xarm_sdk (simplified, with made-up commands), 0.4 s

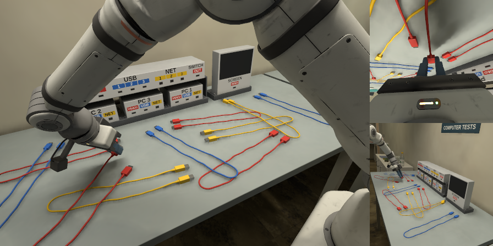R 614 244 58, 25 -46 -85, 88 48 0, 18. Camera 141 381 412, 65 -55 -53, -67 -74 -5
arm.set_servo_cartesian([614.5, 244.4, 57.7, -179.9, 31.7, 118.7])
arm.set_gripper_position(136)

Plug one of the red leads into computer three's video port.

arm.set_servo_cartesian([634.3, 197.1, 72.6, -180.1, 32.1, 135.8])
arm.set_gripper_position(0)
